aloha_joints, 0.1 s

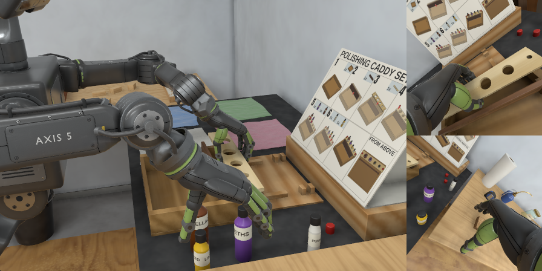R joints 41 114 -37 116 102 -52 12, 371 -468 213, 0 0 -100, 100 0 0, 96, tips 15 -12 123, 21 106 124, 4 106 125, -13 107 122, -28 104 102. L joints 85 21 -88 101 -130 81 -98, 519 -4 95, 0 -6 -100, -100 3 0, 52, tips 15 -13 124, 21 -80 125, 4 -80 125, -13 -80 121, -27 -77 109. Torso joints 372. Base. Camera 244 -988 591, 18 91 -39, 98 -21 -5
[1.488, 0.359, -1.536, 1.757, -2.273, 1.418, -1.708, 0.55, 0.015, -0.013, 0.124, 0.021, -0.080, 0.125, 0.004, -0.080, 0.125, -0.013, -0.080, 0.121, -0.027, -0.077, 0.109, 0.717, 1.996, -0.638, 2.016, 1.780, -0.910, 0.217, 1.00, 0.015, -0.012, 0.123, 0.021, 0.106, 0.124, 0.004, 0.106, 0.125, -0.013, 0.107, 0.122, -0.028, 0.104, 0.102, 0.372, 0.000, 0.000, 0.000]

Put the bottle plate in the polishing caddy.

[1.485, 0.358, -1.539, 1.755, -2.277, 1.415, -1.707, 0.40, 0.015, -0.040, 0.119, 0.020, -0.066, 0.123, 0.004, -0.072, 0.123, -0.012, -0.075, 0.121, -0.027, -0.077, 0.109, 0.717, 1.996, -0.638, 2.017, 1.780, -0.910, 0.217, 1.00, 0.015, -0.012, 0.123, 0.021, 0.106, 0.124, 0.004, 0.106, 0.125, -0.013, 0.107, 0.122, -0.028, 0.104, 0.102, 0.372, 0.000, 0.000, 0.000]
